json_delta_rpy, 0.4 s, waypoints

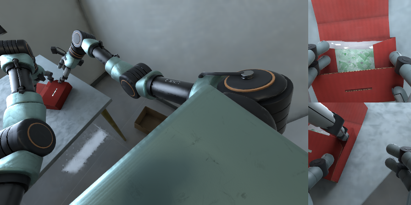R 752 -10 840, 36 68 -64, 88 -47 0, 76, tips 0 -47 145, 12 46 147, -12 46 147. L 723 91 836, 27 20 -94, 53 -85 -3, 86, tips 0 52 145, 12 -51 147, -12 -51 146. Base. Camera 104 -46 1336, 37 -34 -87, -68 -74 0

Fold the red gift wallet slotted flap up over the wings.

{"right": {"position": {"x": 0.0, "y": -1.7, "z": -7.8}, "rotation": {"roll": -0.2, "pitch": -0.2, "yaw": 0.0}, "grip": 0.58, "thumb": {"thumb_x": 0.0, "thumb_y": 1.8, "thumb_z": 0.1}, "index": {"index_x": 0.0, "index_y": -1.9, "index_z": -1.1}, "middle": {"middle_x": 0.0, "middle_y": 0.1, "middle_z": 0.0}}, "left": {"position": {"x": -0.3, "y": -0.1, "z": 0.6}, "rotation": {"roll": -0.2, "pitch": -0.3, "yaw": 0.0}, "grip": 0.68, "thumb": {"thumb_x": 0.0, "thumb_y": -0.3, "thumb_z": 1.0}, "index": {"index_x": 0.0, "index_y": -0.5, "index_z": -0.1}, "middle": {"middle_x": 0.0, "middle_y": -0.3, "middle_z": 0.1}}, "base": {"forward": 0.0, "left": 0.2, "turn_left": 0.0}}
